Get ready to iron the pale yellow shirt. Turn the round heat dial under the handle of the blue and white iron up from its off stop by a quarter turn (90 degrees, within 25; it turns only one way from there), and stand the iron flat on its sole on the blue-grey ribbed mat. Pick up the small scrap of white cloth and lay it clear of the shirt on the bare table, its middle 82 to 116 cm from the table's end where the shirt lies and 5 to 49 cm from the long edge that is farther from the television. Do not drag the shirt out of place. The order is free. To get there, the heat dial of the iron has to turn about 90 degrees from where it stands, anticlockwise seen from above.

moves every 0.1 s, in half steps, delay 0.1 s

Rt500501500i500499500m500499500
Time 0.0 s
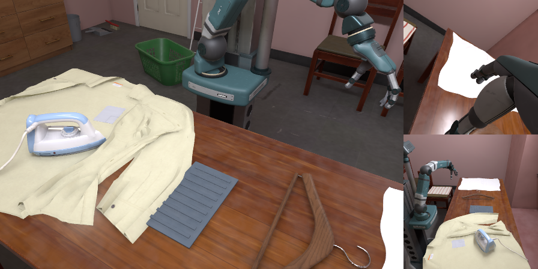C536 R612600437500600500562500421096t515488623i521606624m504606625e536541526

R492502501t500512501i500488501m500488500
R479504502500502500500t500511501i500487501
R456510507500506500500t500514501i500487501m500488500
R431514510500510500500t500512500i500488500m500488500
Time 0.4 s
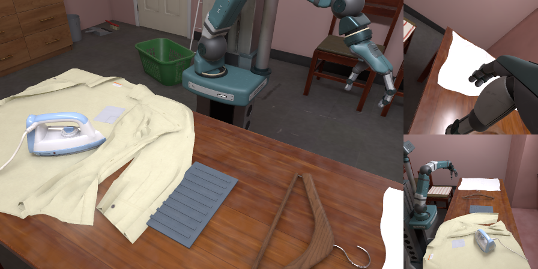C536 R608602437500600500560500420079t515500624i521592626m504595625e533539528

R410520513500512500500t500513500i500489500m500488500
R398524513500514500500t500502500i500501500m500499500
R392524512502516500500t500511500i500495500m500497500
R390524511502518502500t500503500i500497500m500496500
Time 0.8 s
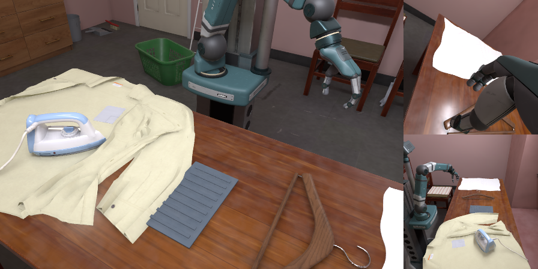C536 R588606440501600500551500414062t515509625i521586626m504587625e524535536

R390524513502518502500t500511499i500491499m500494499
R390524513500520502500t501521496i500485498m500490498
R390524511500520500500t500498500i500501500m500499500
R390526511502522502500
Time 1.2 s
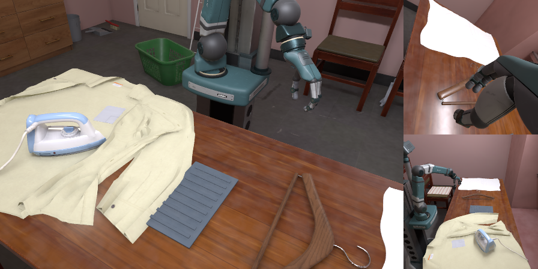C536 R565612443501600500539500408035t516526623i521573625m504578624e517532545

R388526511502522502500i500508501
R388524511502522502500
R388524513502524502500
R388524513500526502500
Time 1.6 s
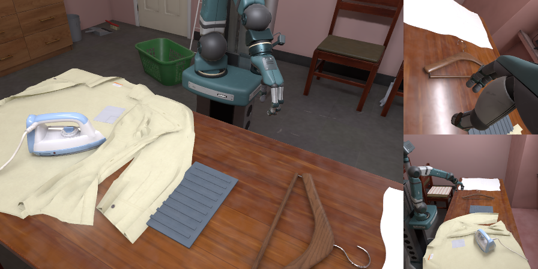C536 R543617445500600501523501403053t515513624i521581626m504581625e513531552

R386524513500526502500
R386524513502526502500
R388524515502528502500
R387524519500528502500
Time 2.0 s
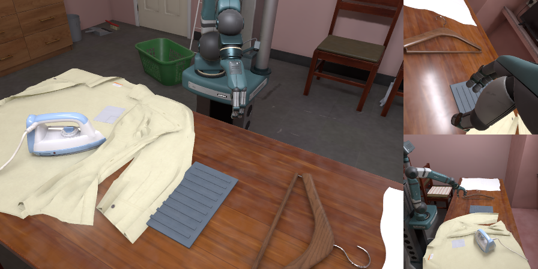C536 R521622448501600502503501400053t515513624i521581626m504581625e512531556

R386524523500528502500
R388524525500528502500
R389522529500530502500
R388522535500530502500
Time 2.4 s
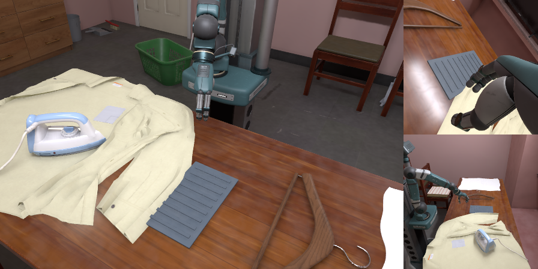C536 R499627453501600501483501402053t515513624i521581626m504581625e512531558

R390522540502530502500
R391522542502530502500
R392522546500532502500
R394522550500532502500
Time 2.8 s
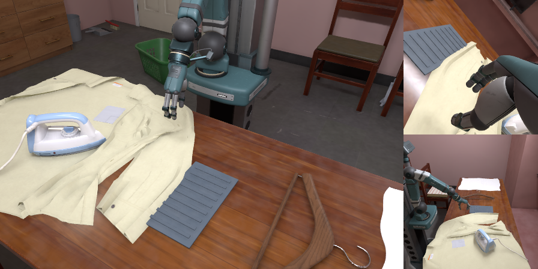C536 R477632462501600501461501408053t515513624i521581626m504581625e513531558

R397520555500532502500
R399520557500532502500
R400520562500532502500
R401518566502530502500
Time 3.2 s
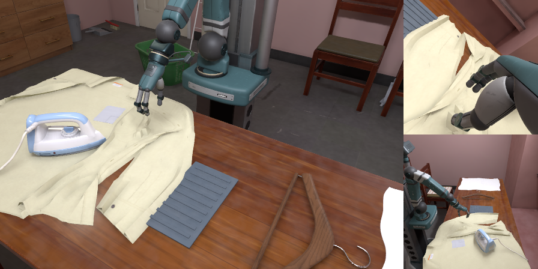C536 R457637473501600500441500419053t515513624i521581626m504581625e512531556

R403518568502530502500
R403518568500530502500
R403518566500530502500
R403518568500530502500
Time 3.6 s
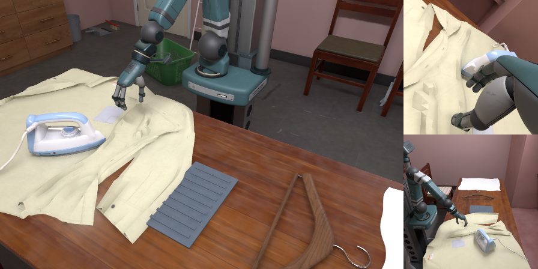C536 R438640486500600500425500434053t515513624i521581626m504581625e508532553

R405522569500528502500
R407528569499528504500
R420542561500524502500
R443560549500516502500
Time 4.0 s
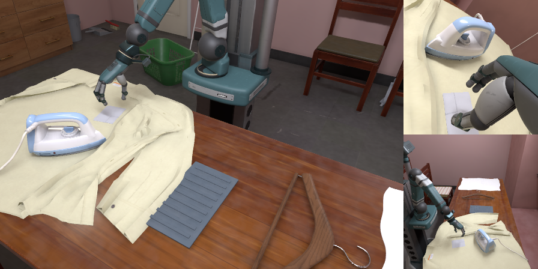C536 R420647498499600499413499451053t515513624i521581626m504581625e498533548

R464560534502510502500
R480546521
R492526511
R497510506500502500500
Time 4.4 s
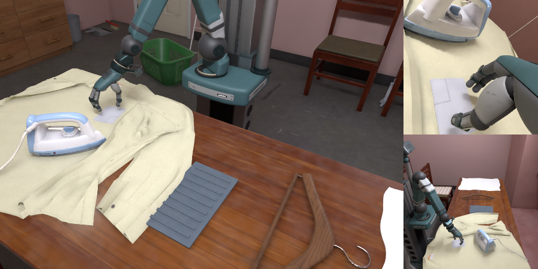C536 R416657503499600500411499455053t515513624i521581626m504581625e489535544

hold
hold
R500502500
R502508498500498500500
R505516495
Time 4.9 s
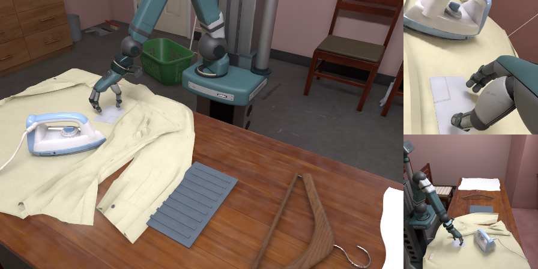C536 R416657503499600499411499455053t515513624i521581626m504581625e488536544

R507520495500498500500
R505520495
R502514498
R500508498
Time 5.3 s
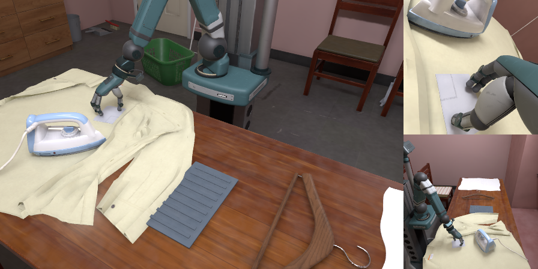C536 R417661502499600499411499454053t515513624i521581626m504581625e486537542

R500504500
hold
Rt500506500i500495500m500495500
hold
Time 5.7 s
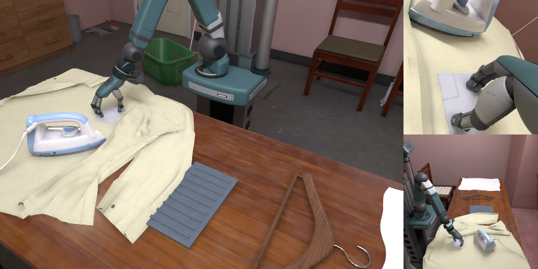C536 R417662502499600499411499454052t515513624i521580626m504581625e485537542

Ri500495500m500495500
Rt500505500i500494500m500495500
Rt500504500i500494500m500495500
Rt500504500i500494500m500495500
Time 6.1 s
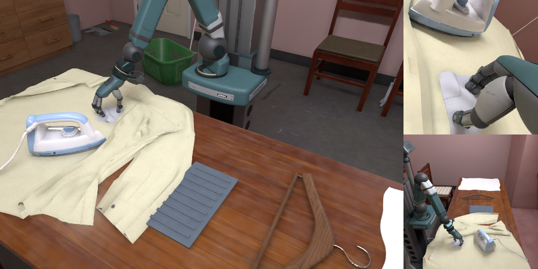C536 R417662502499600499411499454040t515518625i521573626m504574625e485537542

Rt500504500i500494500m500495500
Rt500505500i500494500m500495500
Rt500505500i500494500m500495500
Rt500505500i500494500m500495500
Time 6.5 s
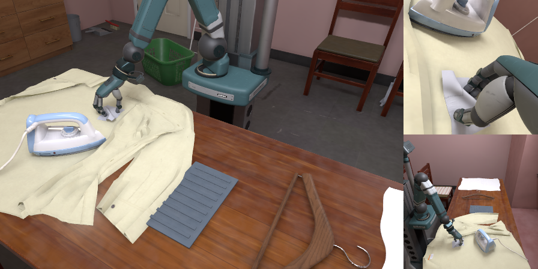C536 R417662502499600499411499454030t515522625i521566626m504568625e485537542

Rt500506500i500494500m500495500
Rt500506500i500493500m500495500
Rt500507500i500493500m500495500
Rt500507499i500493499m500495500
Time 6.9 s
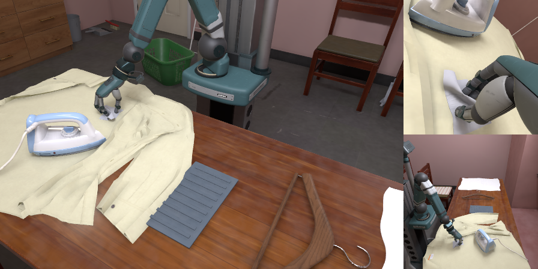C536 R417662502499600499411499454018t515527625i521558626m504562625e485537542

Rt500507499i500493499m500495500
Rt500507500i500494500m500495500
Rt500505500i500495500m500495500
Rt500505500i500494499m500495500
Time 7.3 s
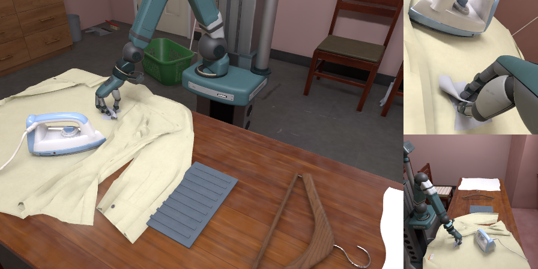C536 R417662502499600499411499454005t515534625i521552626m504556625e485537542

Rt500506500m500495500
Rt500506500m500495500
Rt500507499m500495499
Rt500504499m500497500
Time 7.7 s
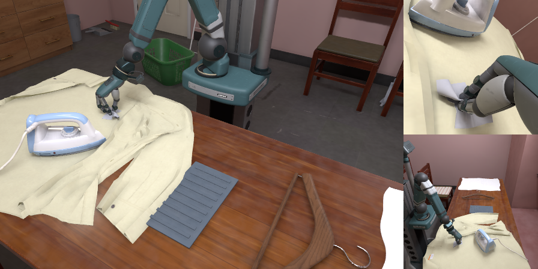C536 R417662502499600499411499454000t515536626i521549625m504551626e485537542

Rt500509497i499495498m500498499
Rt501514496i499492497m500497498
Rt501517495i499490496
Rm500496498
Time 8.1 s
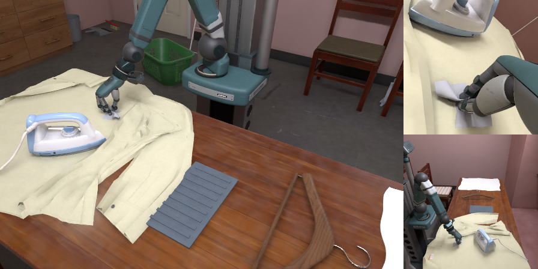C536 R417662502499600499411499454000t515537625i522549625m504550625e485537542

hold
Rt501517494
hold
R500494500
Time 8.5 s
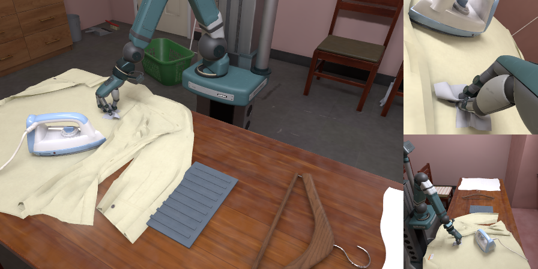C536 R417662502499600499411499454000t515538625i523548625m504549625e485537542

R500486500
R500478500
R500472500
R500464500
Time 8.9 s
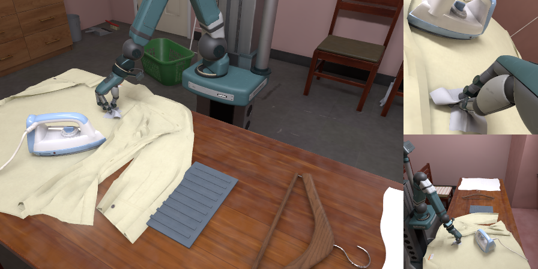C536 R417657502499600499411499454000t514539625i523548625m504549625e489535544

R500456500
R500462500
R500474500
R498488500
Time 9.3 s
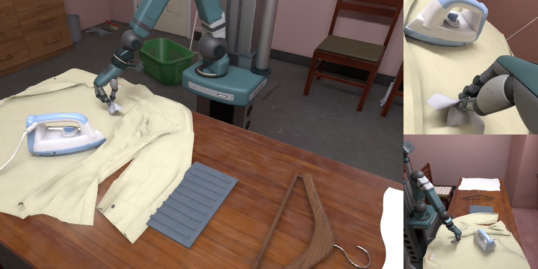C536 R417650502499600499411499454000t514539625i523548625m504549625e495534547

hold
R500500500
hold
hold
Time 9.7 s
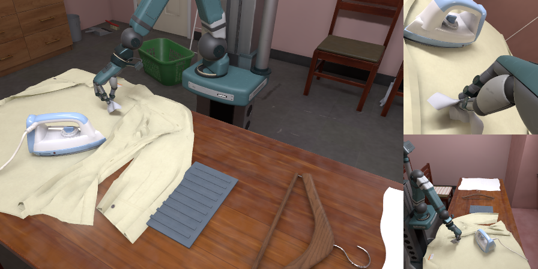C536 R417649502499600499411499454000t514539625i523548625m504549625e495533547

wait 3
R505492493500498500500
R515480486500494500500
R527462472502490498500
R539450460503486496500
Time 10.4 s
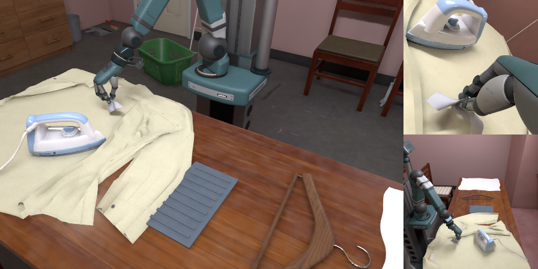C536 R419647500499600500412499452000t514539625i523548625m504549625e499533549

R556448449503480496500
R571456441503476496500
R584474440503474496500
R592490441501474496500
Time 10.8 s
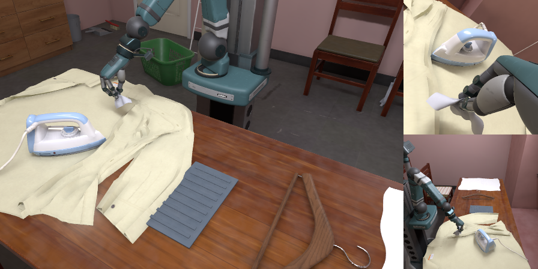C536 R431637490501600502421502439000t514539625i523548625m504549625e509531553

R596498442501472496500
R596500440503470496500
R598502440503470496500
R599504442501470496500
